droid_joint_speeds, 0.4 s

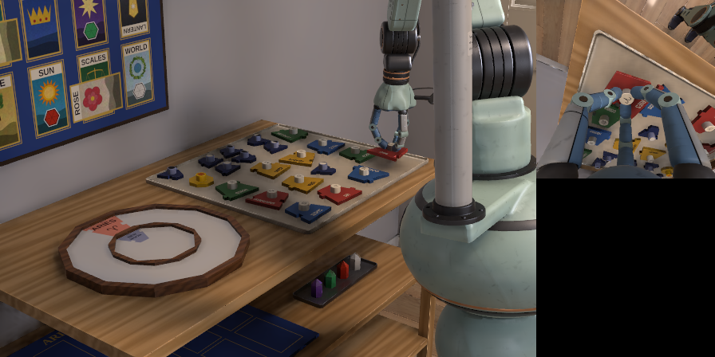R joints 44 47 98 8 31 -139, 364 -373 59, 1 0 -100, 3 100 0, 16, tips 0 -14 146, 15 8 146, -14 8 146. Torso joints 310. Base. Camera -551 1220 707, 58 -72 -37, -78 -63 -1

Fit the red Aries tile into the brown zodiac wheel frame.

[-0.44, -0.27, 0.31, -0.06, -0.07, 0.97, 0.99, 0.000, 0.000, 0.000, 0.000, 0.000, 0.000, 0.000, 0.000, 0.000, 0.000, 0.000, 0.000, 0.000]
